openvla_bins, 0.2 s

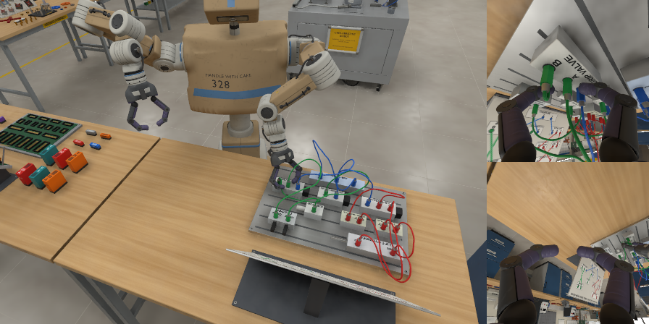R -287 -108 955, 19 87 45, 87 -36 32, 26, tips 0 -21 130, 0 21 130. L 169 90 1102, 26 92 28, 85 -36 38, 34, tips 0 24 130, 0 -27 131. Base. Camera 871, -4 -73 -68

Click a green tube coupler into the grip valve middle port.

128 128 128 128 128 128 52 128 128 128 128 128 128 128 127 128 128 128 128 66 128 128 128 128 129 128 128 128 128
